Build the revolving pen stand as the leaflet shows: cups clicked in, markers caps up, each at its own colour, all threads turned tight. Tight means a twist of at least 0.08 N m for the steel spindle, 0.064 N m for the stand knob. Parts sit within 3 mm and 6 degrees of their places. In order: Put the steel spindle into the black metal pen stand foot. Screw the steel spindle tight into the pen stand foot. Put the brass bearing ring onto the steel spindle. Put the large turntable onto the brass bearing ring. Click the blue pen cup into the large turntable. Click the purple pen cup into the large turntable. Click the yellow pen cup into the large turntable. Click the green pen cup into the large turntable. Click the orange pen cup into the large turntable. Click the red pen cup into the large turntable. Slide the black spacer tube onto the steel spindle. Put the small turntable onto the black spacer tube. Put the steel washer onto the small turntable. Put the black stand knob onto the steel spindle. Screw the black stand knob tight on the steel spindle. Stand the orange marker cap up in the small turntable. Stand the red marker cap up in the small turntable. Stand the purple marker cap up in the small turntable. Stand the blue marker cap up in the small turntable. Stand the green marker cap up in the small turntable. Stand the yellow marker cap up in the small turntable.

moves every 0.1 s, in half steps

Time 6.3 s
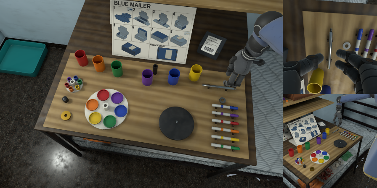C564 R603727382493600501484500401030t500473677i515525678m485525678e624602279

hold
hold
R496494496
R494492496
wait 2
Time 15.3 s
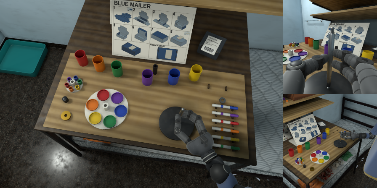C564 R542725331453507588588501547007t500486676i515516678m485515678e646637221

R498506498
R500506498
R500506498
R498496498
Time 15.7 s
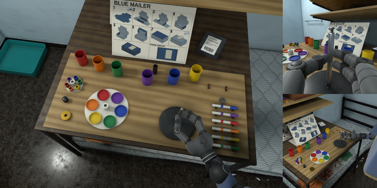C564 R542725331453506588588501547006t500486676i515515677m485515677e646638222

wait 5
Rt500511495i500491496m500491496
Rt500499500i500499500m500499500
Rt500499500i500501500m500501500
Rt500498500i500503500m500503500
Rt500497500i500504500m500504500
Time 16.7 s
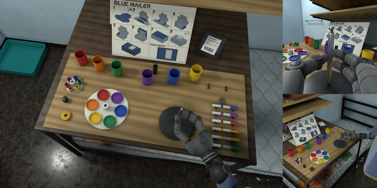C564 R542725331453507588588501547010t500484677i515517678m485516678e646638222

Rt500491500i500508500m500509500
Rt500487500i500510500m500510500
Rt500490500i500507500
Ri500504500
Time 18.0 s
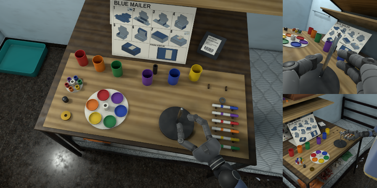C564 R546722323450514585577463552034t500471677i515527678m485527678e648630210

R503484492529478426500
R501484492529476428500
R502482494531474428500
R502480494535474427500
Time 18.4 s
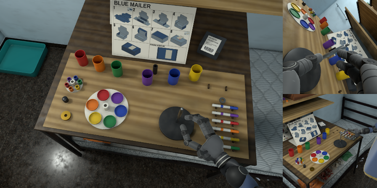C564 R547720322445524580534418547034t500471677i515527678m485527678e649622199

R502480494535472429500e497476458
R500482496535470431500e501480460
R500480498537470433500e500484468
R500480498537468433500e498484470
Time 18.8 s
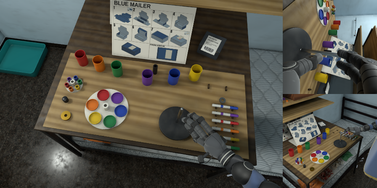C564 R547716321443531576477405522034t500471677i515527678m485527678e649618192

R498482498537468435500e498486476
R498480498539466437500e498488478
R500480500539464437500e498490478
R500482500540464439500
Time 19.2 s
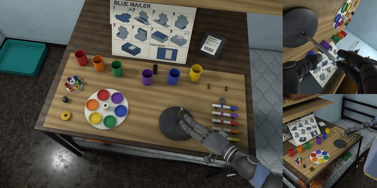C564 R547713321440538571434426484034t500471677i515527678m485527678e648616187

R498482500542462439500
R498482500542460441500
R498480502542458441500
R496482502540458443500
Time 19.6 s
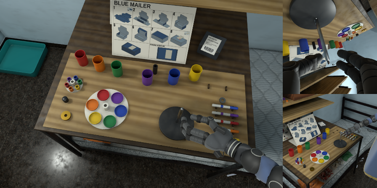C564 R547710322438544565422472443034t500471677i515527678m485527678e648614185

R496482504540456443500
R496482504540454445500
R494482504540452445500
R494482504540450447500
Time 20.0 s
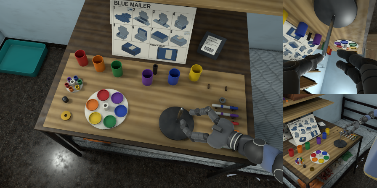C564 R546707323436552557447524419034t500471677i515527678m485527678e648613186

R494482506538450447500
R494484506536448447500e501512520
R492484507532446447500
R493484509530444450500
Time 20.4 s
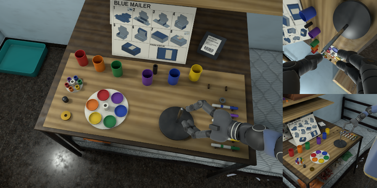C564 R546704324438563546498558419034t500471677i515527678m485527678e649615191

R493486509528442450500
R491486509524438450500
R491486509520436450500
R491488511516436449500
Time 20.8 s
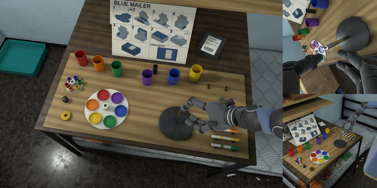C564 R545702326445578531555562443034t500471677i515527678m485528678e649618205

R491488511512436449500
R489490509508434449500
R488490507506434449500e478510634
R489490509502432450500
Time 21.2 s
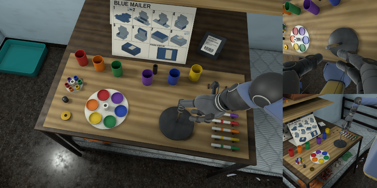C564 R544701328464592516591538484034t500471677i515527678m485528678e646623229

R488490507501438456500
R488494505498462470500
R494496498497480482500e482492553
R494496498497482486500e485478543
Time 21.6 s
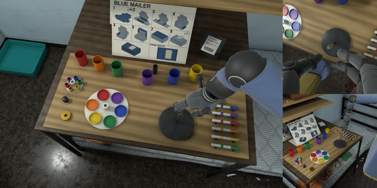C564 R544700329480598507597519511034t500471677i515527678m485528678e640622250

R494498500497482486500e485464541
R494498502497484486500e485454537
R494496502497484488500e482454533
R496494500497482488500e482458531
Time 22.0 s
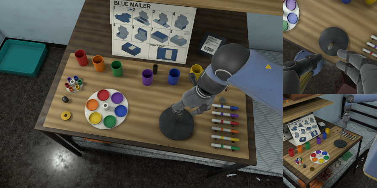C564 R543700329488599503596511524034t500471677i515527678m485528678e636612259

R492492505497478486500e475446542
R489490511497474482500e464436557
R487488513497476482500e460436557
R490492507499486488500e476462532
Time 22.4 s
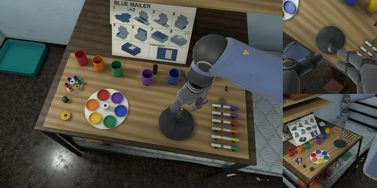C564 R541699332499600500591501540034t500471677i515527678m485528678e629599270

hold
hold
hold
R498500498
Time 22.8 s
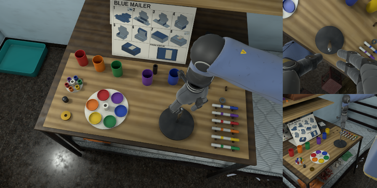C564 R542699332500600500591500541034t500471677i515527678m485528678e628597271

R496520500e500498500
R494542500e494494506
R494552500e493490509
R496554500e496496506
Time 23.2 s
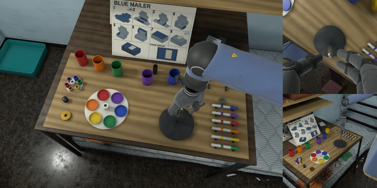C564 R541709332501600499591500541034t500471677i515527678m485528678e626595274

R496554500e497514508
R496556500e501526508
R496550500
R498542500
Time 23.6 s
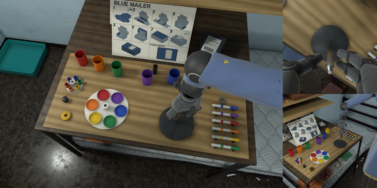C564 R541721333501600499591500541034t500471677i515527678m485528678e625598277

R496524498
hold
hold
hold
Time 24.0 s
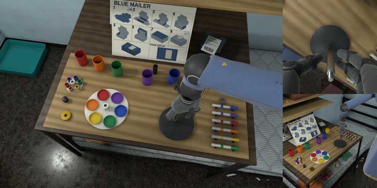C564 R541723333500600500591500541034t500471677i515527678m485528678e625600278

hold
hold
R500498498
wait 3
Rt500505500i500496500m500496500
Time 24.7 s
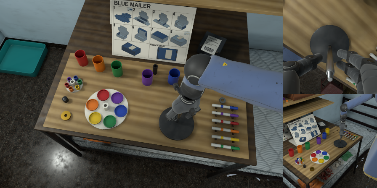C564 R541723333500600500591500541034t500471677i515527678m485527678e625600277

hold
R498496498500502500500t500505500i500496500
Rt500505500i500496500m500496500
Rt500505500i500496500m500496500
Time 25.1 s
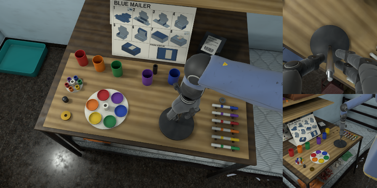C564 R541723333500600500592500540022t500478677i515522678m485523678e625600277

R498498498500502500500t500505500i500496500
Rt500505500i500496500m500496500
Rt500505500i500496500m500496500
R498496498500502500500t500505500i500496500
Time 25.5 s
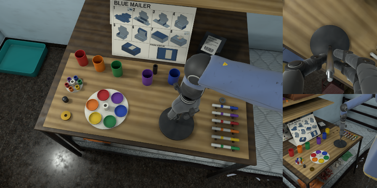C564 R541723333500600500592500539012t500483677i515518678m485518678e625600277

Rt500499500i500496500m500496500
Rt500499499i500496500m500496500
R498498498500508500500i500495500m500496500
R496498496500542500500i500495500m500496500
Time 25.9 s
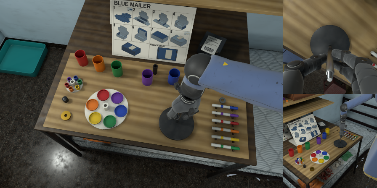C564 R541723333500600500595500532009t500482676i515513678m485514678e625601277

R494498496500576500500i500501500m500496500e500504500
R494498496500590500500t500499501i500501500m500496501
R492496497500592500500m500496501
R492498497500592500500m500495500e498508502
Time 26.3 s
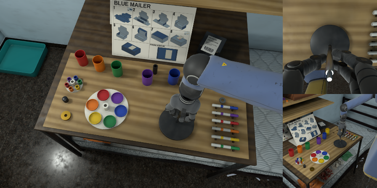C564 R540723332500600499594500465008t500481677i515514678m485509679e625602278

R492498501500594500500t500504498i500496498m500498498e496506504
R492496503500594500500t500509496i500492497m500496497e502508500
R494496502500592500500t500512495i500490496m500494496e504510498
R494496502500592500500m500495498
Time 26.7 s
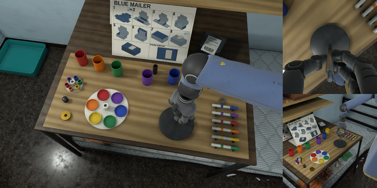C564 R539723333500600499548500412001t500485675i515513678m485504675e624603279

R494496502500594500500t500509497
R496496502500594500500i500490497e500506500
R496496502500594500500
R496496502500594500500
